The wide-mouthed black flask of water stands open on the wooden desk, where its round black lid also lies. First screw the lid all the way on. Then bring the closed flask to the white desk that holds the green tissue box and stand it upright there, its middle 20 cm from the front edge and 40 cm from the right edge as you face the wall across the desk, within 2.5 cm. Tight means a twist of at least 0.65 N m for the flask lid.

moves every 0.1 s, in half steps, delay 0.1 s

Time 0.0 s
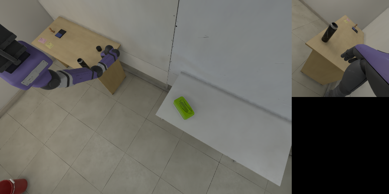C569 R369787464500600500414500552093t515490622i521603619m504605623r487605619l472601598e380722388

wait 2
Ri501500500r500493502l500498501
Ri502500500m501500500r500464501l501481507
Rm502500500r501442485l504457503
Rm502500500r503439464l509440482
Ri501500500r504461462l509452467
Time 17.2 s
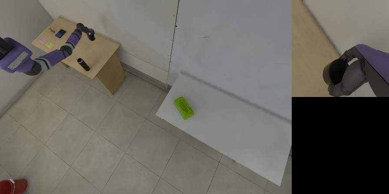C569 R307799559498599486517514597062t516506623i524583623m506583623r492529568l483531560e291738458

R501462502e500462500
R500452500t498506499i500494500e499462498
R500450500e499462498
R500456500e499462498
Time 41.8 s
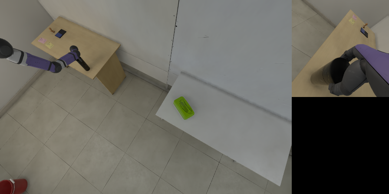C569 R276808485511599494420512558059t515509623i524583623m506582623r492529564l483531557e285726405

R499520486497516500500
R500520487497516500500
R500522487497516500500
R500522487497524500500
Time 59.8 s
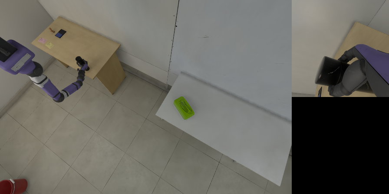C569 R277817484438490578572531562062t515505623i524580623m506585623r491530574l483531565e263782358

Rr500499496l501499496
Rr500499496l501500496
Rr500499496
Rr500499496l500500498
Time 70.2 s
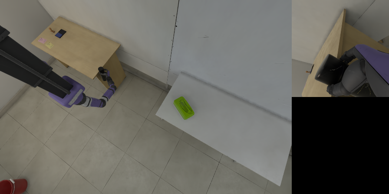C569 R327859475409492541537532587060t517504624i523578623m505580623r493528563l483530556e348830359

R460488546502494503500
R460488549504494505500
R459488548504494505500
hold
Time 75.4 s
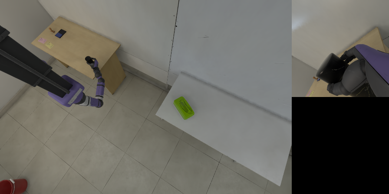C569 R306816485412501547547508588059t518506624i524580623m505581623r492529564l483530556e342831357

R500496500
hold
hold
hold
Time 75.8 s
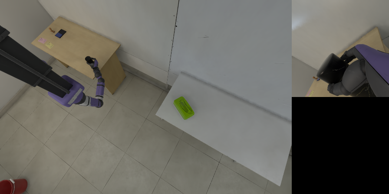C569 R305815485412501547547509588059t517507624i523580623m504581623r492529564l483530556e342831357

R500500503t501527495i499484498m501487496
Rt500507500i500496500m500497500
Rt500499500i500501500m500501500r500500501l500500501
Rt500498500i500502500m500502500r500500501l500500501
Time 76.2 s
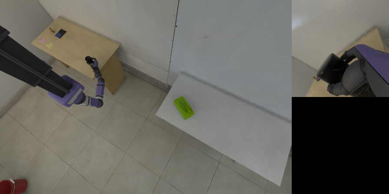C569 R305815485412501547547509588061t516505624i524581623m504582623r492529564l483530556e342831357

Rt501498500i500504500m500503500r500500499l501500500
R500500500t501497499i500505500m500505500r500500501l500500501
Rt500491498i500513498m501513500r500501507l500501505
Ri500512498r499501506l500500507
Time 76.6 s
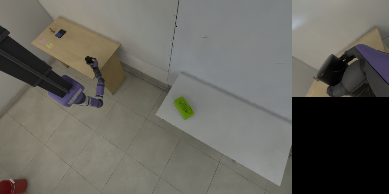C569 R305815485412501547547508588070t516501623i524586623m504586623r492529565l482530557e342831357

Rt499496499m502509500l500501509
Rt499501500m501503500r499501504l500501505
Rt499503500l500501503
Rr500501503l500501502
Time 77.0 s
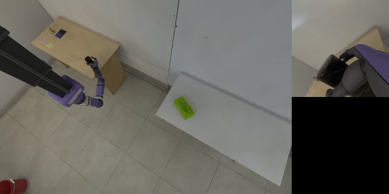C569 R305815485412501547547509588086t515496622i524596621m506597623r491530573l482531565e342831357

Rr500501503l500501502
Rr500501503l500501502
Rr500501503l500501502
R502500499r500501503l500501502
Rr500501503
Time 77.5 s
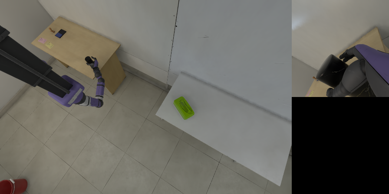C569 R306815485412502547547509588084t515497622i524596621m506597623r491531576l482532567e342831357

R502500499497500502500r500500503l501500503
R503502498495500507500r500500501
R505504496491500512500
R505506496488498517500
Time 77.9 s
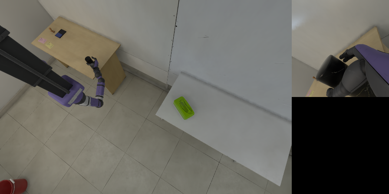C569 R306815484412501547547511588084t515497622i524596621m506597623r491532579l482533570e342831357

R506508498486498521500r500500499
R508508497486498521500
R506506495488498520500
R506504498490500516500
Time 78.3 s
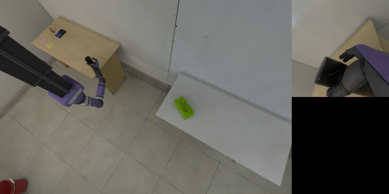C569 R307817484412492546543526586084t515497622i524596621m506597623r491532579l482532571e342831356

R504502499493500511500
R502502499497500505500
hold
hold
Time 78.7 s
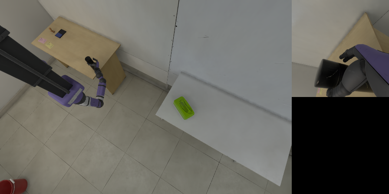C569 R308817483412487547540534585084t515497622i524596621m506597623r491532579l482532571e343831356

hold
hold
hold
R500500497
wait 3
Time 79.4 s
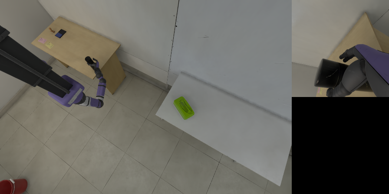C569 R308817483412487547540534585084t515497622i524596621m506597623r491532579l482532571e343831356

R497500500498500501500t500506500i500486502m500495500
hold
R497502500i500488501m500495500
Rt500504500i500494500m500495500
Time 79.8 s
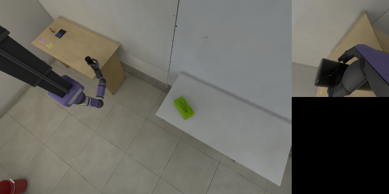C569 R308817483413487547540535585072t515502622i524584623m506593623r491532579l482532571e342831356

Rt500499500i500495500m500495500
Ri500498500m500495500
Ri500499500m500495500
Rm500499500
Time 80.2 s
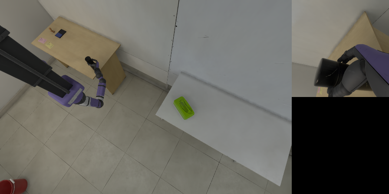C569 R308818483413487547540535585068t515501622i524581623m506588623r491532579l482532571e342831356

Rt500510501i500495500m500496500r500499498l500500499
Rt501524499i499488499m500489498r500499496l501499497
Rt502538495i498481498m500481497l501499496
Rt503540492i498479497m500479496r500499496l501499496
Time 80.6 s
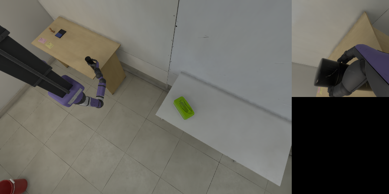C569 R308818483413487547540535585064t515504622i524579623m506586623r492531577l482532568e342831356

R498500501t503542490i498476496m499476495r500499496l501499496
Rt504542490i498476496r500499496l501499496
Rr500499496l501500496
R500500500r500499496l501500496
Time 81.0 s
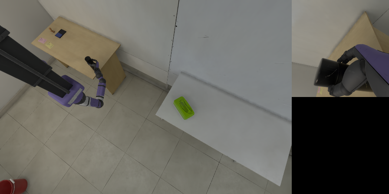C569 R308817483413487547540535585061t515505623i524578623m506585623r492530573l483531563e342831356

Rt503542489m500477495r500499496l501500496
Rr500499496
Rr500499496l500500498
R502494499r500500496l500500498
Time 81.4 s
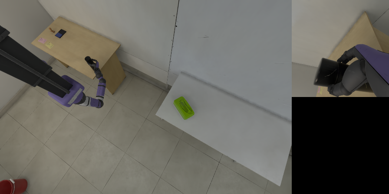C569 R308817483413487547540535585061t516506623i524579623m506585623r492529568l484531559e342831356

R505480496r500500496
R520472484t503541489
R544472463t507538489m499476494r500500497
R567484440t505523491i498485496m499484496
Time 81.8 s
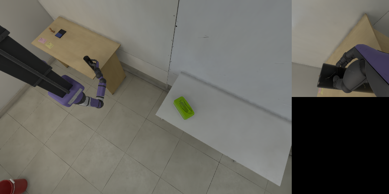C569 R311813480413487547540535585011t516537617i522560620m506567620r492528565l484531556e343831355

R580494427500498500500t501511496i499488497m499489497
R574518432t497481509i502512504m500508505r499503513l499502515
R559552446t497484509i502509504m501507506
R537582463t498488507i501506502m501505505
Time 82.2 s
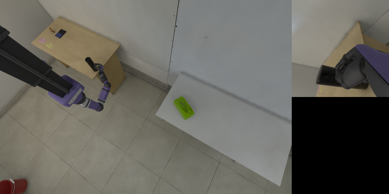C569 R326815466412487547540535585006t516539618i523559622m505561620r492529572l483531563e343832347

R515602483t499499502i500498500
R501612494t500506500i500496499m500496500
R498616497t500507500m500495500l500500501
R496614498
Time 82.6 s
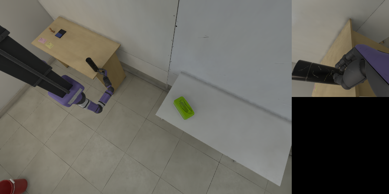C569 R329836463412487546539535585011t515535622i523560622m506562623r491532579l482532570e341832342

R496610501t500504500m500496500
R489588506t500504500i500501500m500495500
R483554511t500504500
R480524513t500504500m500495500
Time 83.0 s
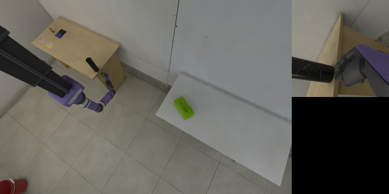C569 R327857463412487546539535585002t515540622i523559622m506556623r491532579l482532570e343832344

R481506515i500503501m500497500
R484500515t502515493i499496499m499493496r500499497l501500498
R485498514t500502500i500501501m500498500r500500499l500500501
R487496515i500498500
